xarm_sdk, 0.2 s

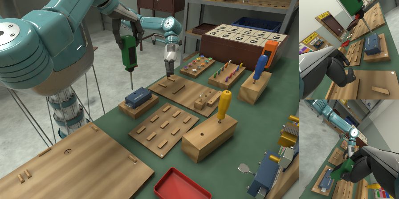R 369 31 1079, 0 -1 -100, 55 84 0, 36, tips 16 20 125, 19 71 126, 4 71 125. L 488 148 897, 5 -19 -98, -26 94 -20, 4, tips 17 -33 106, 18 -61 108, 7 -43 74. Base. Camera 646 -538 1317, -27 74 -61, 95 32 -3
right.set_servo_cartesian([368.5, 31.4, 1079.1, -179.9, 0.3, 146.8])
right.set_gripper_position(315)
right.move_thumb(15.6, 20.1, 124.6)
right.move_index(19.4, 70.5, 125.5)
right.move_middle(3.6, 70.7, 125.3)
left.set_servo_cartesian([488.3, 148.5, 896.7, -168.6, -0.2, -164.6])
left.set_gripper_position(38)
left.move_thumb(17.4, -32.8, 106.2)
left.move_index(18.0, -60.9, 107.8)
left.move_middle(6.5, -43.1, 73.7)
base.move(0.0, 0.0, 0.0)

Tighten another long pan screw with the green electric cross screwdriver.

right.set_servo_cartesian([373.4, 43.5, 1081.1, -179.9, 0.3, 138.3])
right.set_gripper_position(183)
right.move_thumb(15.2, 55.1, 112.6)
right.move_index(20.0, 46.6, 117.6)
right.move_middle(4.5, 56.7, 120.3)
left.set_servo_cartesian([488.2, 148.5, 896.8, -168.5, -0.2, -164.6])
left.move_index(17.8, -60.8, 107.8)
left.move_middle(6.4, -43.3, 73.8)
base.move(0.0, 0.1, 0.0)
